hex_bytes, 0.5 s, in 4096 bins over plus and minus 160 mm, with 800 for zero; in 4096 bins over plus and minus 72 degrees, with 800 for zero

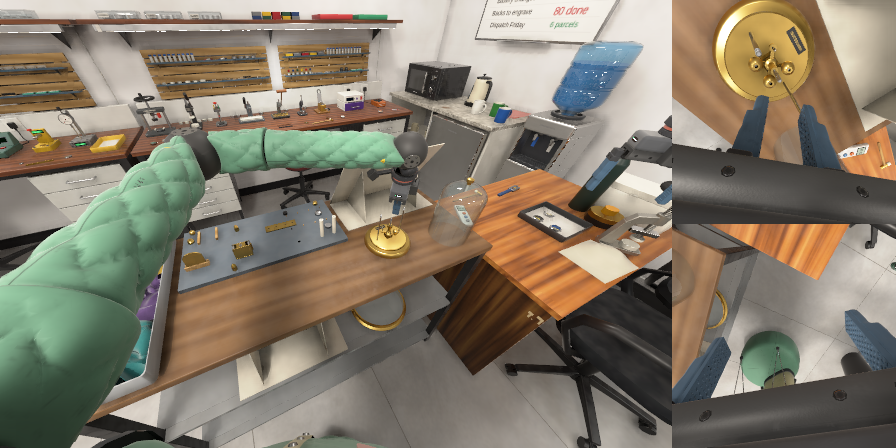R 653 281 427, 0 100 1, 89 0 -47, 110. L 192 431 572, 8 97 22, 34 -23 91, 30. Base. Head 4 41. Camera 603, 0 66 75, 100 1 0

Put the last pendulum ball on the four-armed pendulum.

7FE7F37FB800800800000D6A6747758818077F8AC3800800800800800
